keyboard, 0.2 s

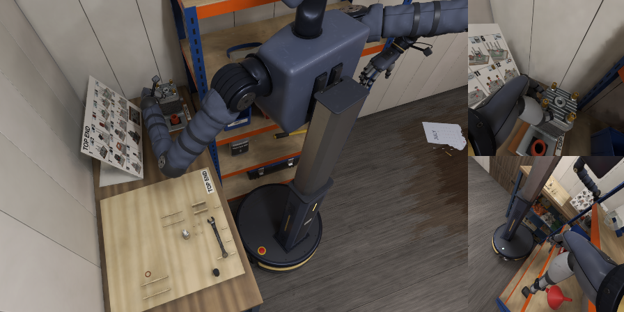R 573 892 957, 0 100 0, -88 0 -47, 96, tips 15 -12 123, 21 106 124, 4 106 125, -13 107 122, -28 104 102. L -369 953 978, 38 67 64, 87 -1 -50, 21, tips 15 -24 124, 14 -78 126, 6 -44 74, -10 -40 66, -21 -39 59. Base. Camera 1135, -3 83 55, 100 4 0

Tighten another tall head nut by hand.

R> d1 s1 L> d1 f1 w1 x3 index 0 3 0
